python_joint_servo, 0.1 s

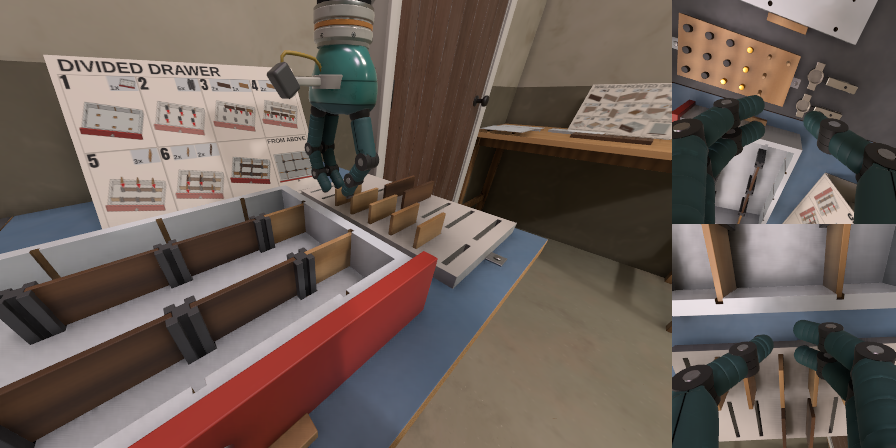R joints 106 68 -97 112 99 -70 54, 439 -199 85, 3 0 -100, 99 17 3, 16, tips 0 -17 145, 12 16 146, -12 16 147. L joints 107 97 -81 110 -69 94 61, 393 366 234, 0 -1 -100, 91 41 0, 31, tips 0 25 145, 12 -23 147, -12 -23 147. Torso joints 473. Base. Head -30 30. Camera 186 -46 190, 75 -44 -50, -50 -86 0
right.servo_j([1.846, 1.182, -1.690, 1.954, 1.720, -1.229, 0.935])
right.gripper.move(0.016)
right.move_thumb(0.000, -0.017, 0.145)
right.move_index(0.012, 0.016, 0.146)
right.move_middle(-0.012, 0.016, 0.147)
left.servo_j([1.868, 1.690, -1.408, 1.926, -1.203, 1.648, 1.067])
left.gripper.move(0.031)
left.move_thumb(0.000, 0.025, 0.145)
left.move_index(0.012, -0.023, 0.147)
left.move_middle(-0.012, -0.023, 0.147)
torso.move(0.473)
base.move(0.000, 0.000, 0.000)
head.move(-0.528, 0.524)

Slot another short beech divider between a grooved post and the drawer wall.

right.servo_j([1.817, 1.182, -1.677, 1.789, 1.755, -1.260, 0.767])
right.move_thumb(0.000, -0.018, 0.145)
right.move_middle(-0.012, 0.015, 0.146)
left.move_index(0.012, -0.024, 0.147)
left.move_middle(-0.012, -0.024, 0.147)
head.move(-0.526, 0.524)
